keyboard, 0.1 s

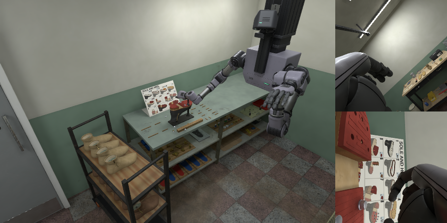R 104 997 1806, 8 64 77, -94 -21 27, 16, tips 15 25 108, 23 67 110, 5 44 74, -11 40 66, -27 37 59. L 448 499 776, -40 75 -52, 63 64 44, 96, tips 15 12 123, 26 -105 124, 5 -106 125, -16 -106 122, -40 -102 103. Base. Camera 1232, -2 54 84, 100 3 0

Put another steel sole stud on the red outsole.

R> s12 k1 q2 x1
